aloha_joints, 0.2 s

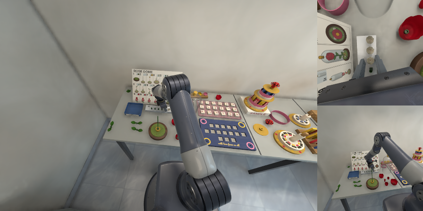R joints -23 66 62 -20 56 111, 598 161 42, 7 -28 -96, -97 -25 0, 31. Torso joints 538. Base. Head 6 50. Camera 18 162 779, 63 6 -77, 10 -100 0
[-0.405, 1.154, 1.083, -0.357, 0.981, 1.936, 0.28, 0.538, 0.000, 0.000, 0.000, 0.099, 0.878]

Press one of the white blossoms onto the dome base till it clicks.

[-0.404, 1.165, 1.082, -0.359, 0.970, 1.940, 0.28, 0.538, 0.000, 0.000, 0.000, 0.100, 0.878]
